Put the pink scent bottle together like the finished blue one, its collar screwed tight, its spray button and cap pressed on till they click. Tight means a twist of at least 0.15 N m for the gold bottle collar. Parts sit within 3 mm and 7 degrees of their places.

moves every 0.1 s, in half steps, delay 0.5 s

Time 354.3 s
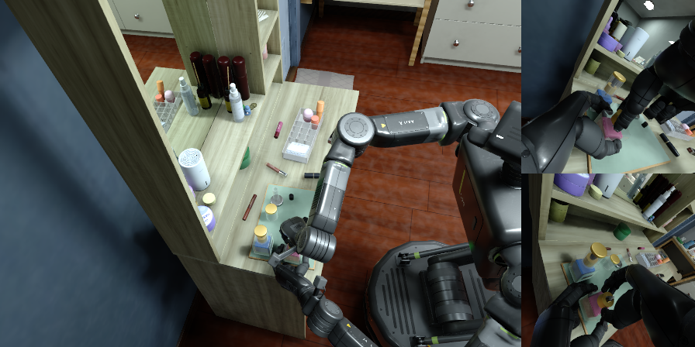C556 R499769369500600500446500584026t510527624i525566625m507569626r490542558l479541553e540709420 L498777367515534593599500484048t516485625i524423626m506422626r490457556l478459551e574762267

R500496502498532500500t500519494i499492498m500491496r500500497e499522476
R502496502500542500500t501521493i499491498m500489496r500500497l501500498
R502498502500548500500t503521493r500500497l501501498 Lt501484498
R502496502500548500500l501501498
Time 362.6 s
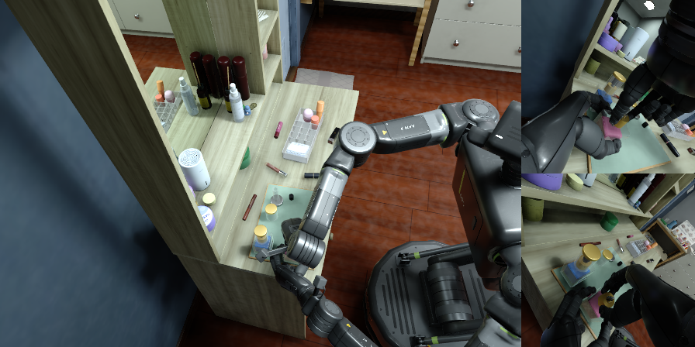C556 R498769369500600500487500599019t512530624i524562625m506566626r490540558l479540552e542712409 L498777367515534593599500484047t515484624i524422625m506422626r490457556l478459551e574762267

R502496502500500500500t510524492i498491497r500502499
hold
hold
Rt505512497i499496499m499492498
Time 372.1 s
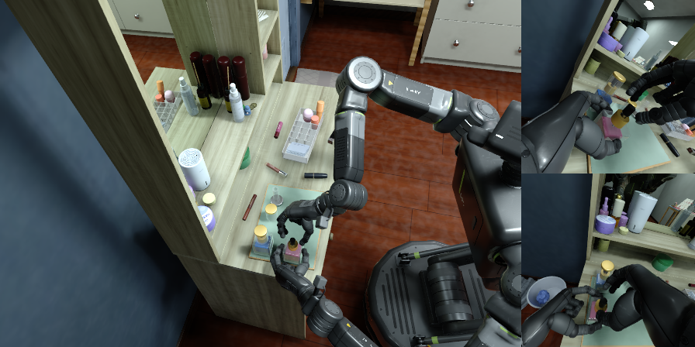C556 R500756371481593468413499550047t515516625i524578625m506578625r490540565l478540559e547687448 L498777368515534593599500484047t516485624i524423625m506422626r490457556l478459551e574762267

R476502547514464501500e518504541
R474506547512464500500e518504539
R474508545512464500500e513510533
R476510543514466501500
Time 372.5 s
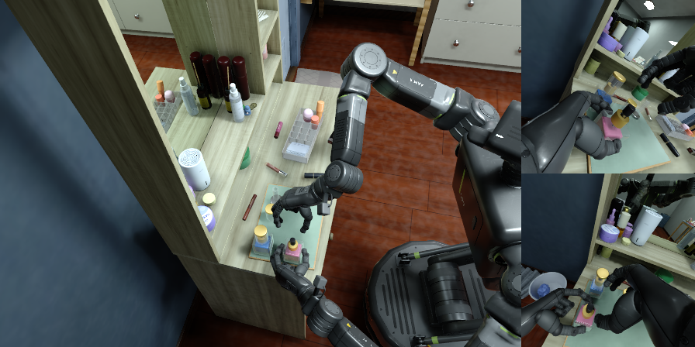C556 R497751378487595473405496530052t515513625i524580625m506581625r490540566l479539560e551686458 L498777368515534593599500484047t516485624i524423625m506422626r490457556l478459551e574762267

R478516543514466501500
R478518541514464499500
R476522541514464499500
R478524537514464501500
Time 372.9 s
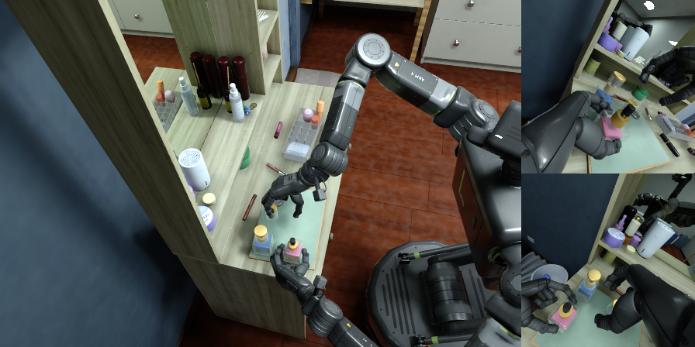C556 R492752388494598479400495505052t515513625i524580625m506581625r490540566l479539560e555686466 L498777368515534593599500484047t516485624i524423625m506422626r490457556l478459551e574762267

R479528535514466501500
R483530529512468500500
R491532518510474500500
R496526510508482502500
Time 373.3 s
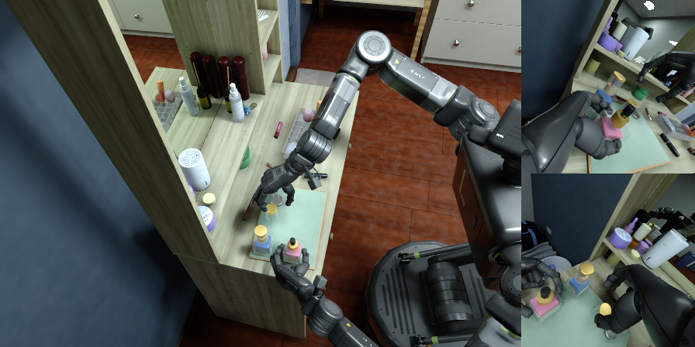C556 R487756396498599488402496479052t515513625i524580625m506581625r490540566l479539560e556690471 L498777368515534593599500484047t516485624i524423625m506422626r490457556l478459551e574762267

R500514504
hold
R502498500500500500500
hold
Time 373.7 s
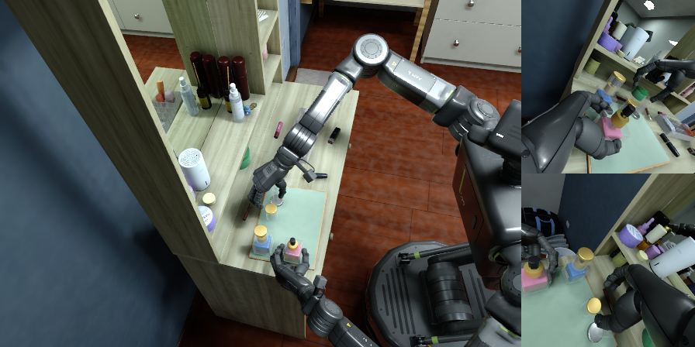C556 R483762403500600497410499456052t515513625i524580625m506581625r490540566l479539560e556695473 L498777368515534593599500484047t516485624i524423625m506422626r490457556l478459551e574762267

hold
R504510496
R504524494500500498500
R506536494
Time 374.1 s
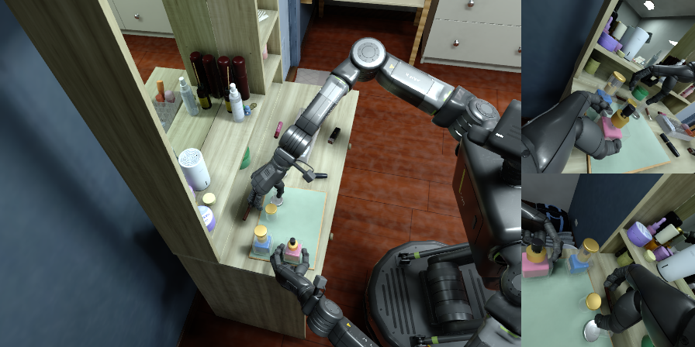C556 R482765404499600500413499451052t515513625i524580625m506581625r490540566l479539560e555696473 L498777368515534593599500484047t516485624i524423625m506422626r490457556l478459551e574762267

R504536494
R506532494
R504526496t500504500i500497500m500497500e494506492
R504520498t500510500i500492500m500492500
R504514498t500513500i500488500m500488500
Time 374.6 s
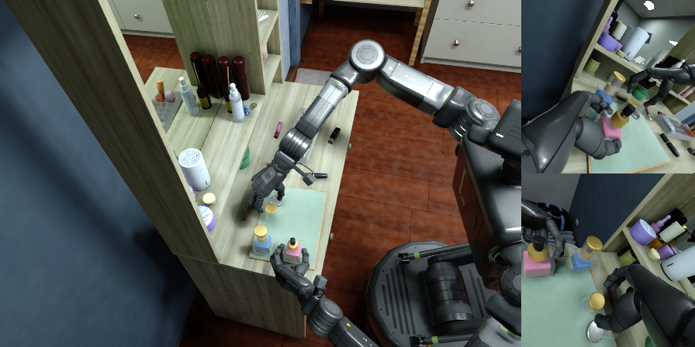C556 R483769403500600500413500451052t515513625i524580625m506581625r490540566l479539560e554697472 L498777368515534593599500484047t516485624i524423625m506422626r490457556l478459551e574762267

Rt500511500i500489500m500489500
Rt501507498i499496499m500497499r500500499l500500499
Rt502518495i499493498m500493497r500500497l500500498
Rt503529490i498488496m500488495l501500497
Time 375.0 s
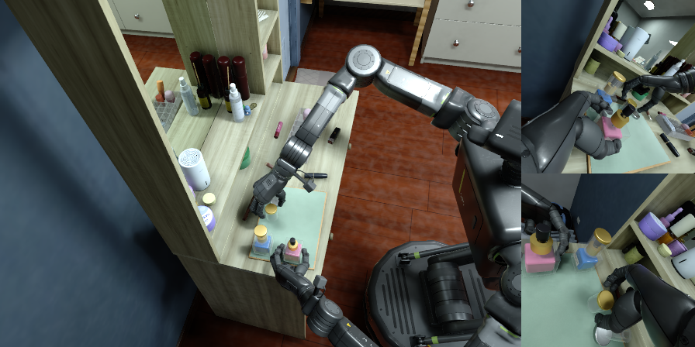C556 R483776402501600500413500451048t515515625i524579625m506579625r490540566l479539560e553700471 L498777368515534593599500484047t516485624i524423625m506422626r490457556l478459551e574762267

Ri498486496m500487495r500500497
Rt502529490i498484496m500485495r500500497l501501497
Rr500500497
Rr500500497l500500498
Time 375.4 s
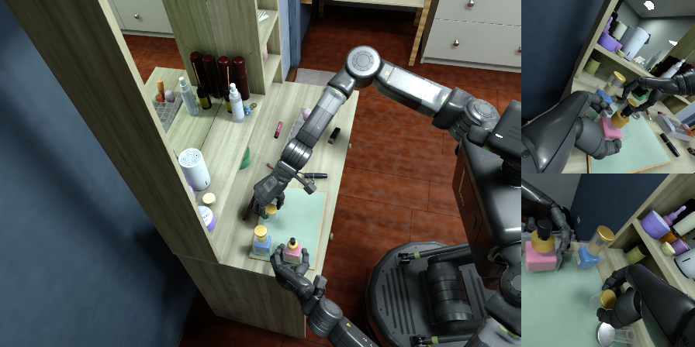C556 R483777402500600500413500451030t515525624i524570625m506571625r490540565l479539559e552700470 L498777368515534593599500484047t516485624i524423625m506422626r490457556l478459551e574762267

Rt503527490i498486496m499486495r500500497l500500498
R502488500t503525492i498487497m499487496l500500498
R502470500t503524492i498488497m500488496r500501498l500501498
R506446492500496500500t502523493
R513424477500492500500t502522493i498488497m500489496l500501499 Li500508499m499509497
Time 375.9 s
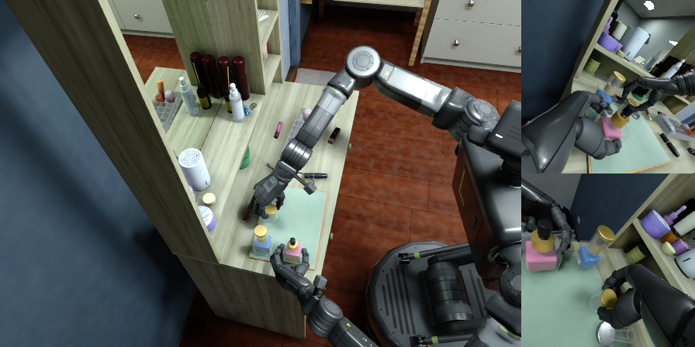C556 R483777402500600500413500451028t515526624i524569625m506570625r490540561l479540555e552701470 L498777368515534593599500484047t516485624i524423625m506422626r490457556l478459551e574762267

R522414457500490500500t502521494i498489497r499501499l500501499
R531416439500488500500
R539426426500488500500t501520494i499489497m500490497r500501499l500501499e497458466
R543436418500488500500r500502499e492462458
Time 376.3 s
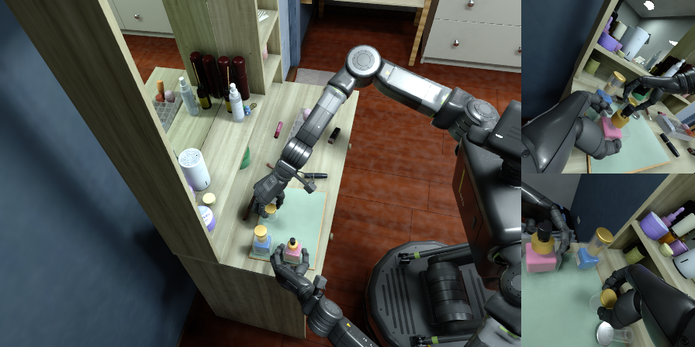C556 R483774402501600500413500451029t515526624i524569625m506570625r490541558l479540553e553698471 L498777368515534593599500484047t516485624i524423625m506422626r490457556l478459551e574762267

R543450416500490500500e490468454
R543464418500490498500t502522493m500489496e488474450
R537476430500492498500 Lt502481497i499509499m500510498
R530492447498494500500
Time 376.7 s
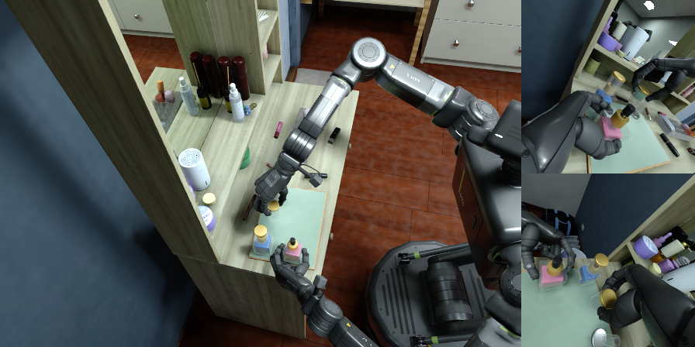C556 R488757392500600500417500445029t515525624i523569625m506570625r490541557l478541552e554690467 L498777368515534593599500484047t516485624i524423625m506422625r490457556l478459551e574762267

R519500467498496500500
hold
hold
hold
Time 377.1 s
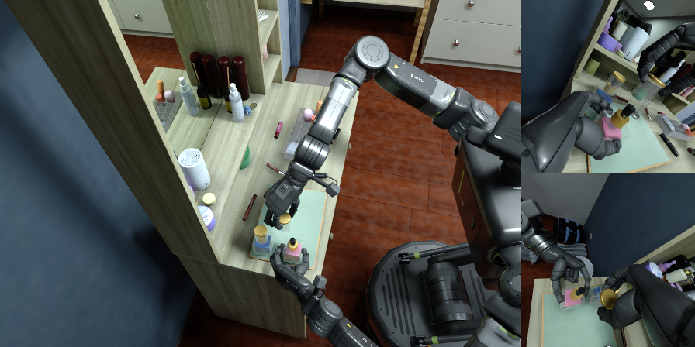C556 R496748375501600500421501439029t515526624i524569625m506570625r490543556l478542551e552684458 L498777368515534593599500484047t516485624i525423625m506422625r490457556l478459551e574762267

hold
R502510502498500502500
R502522502
R502534502 Lt501482497i499508499
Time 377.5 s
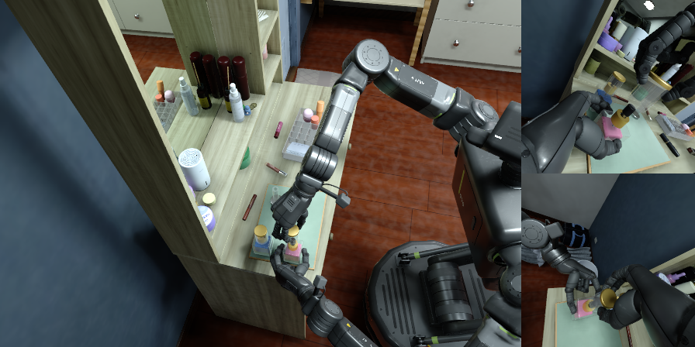C556 R499748369501600500422501437029t515526624i524569625m506570625r490543556l478542551e551684455 L498777368515534593599500484047t516485624i524423625m506422625r490457556l478459551e574762267

R502538500500500502500
R502538500
R502534502
R502530502
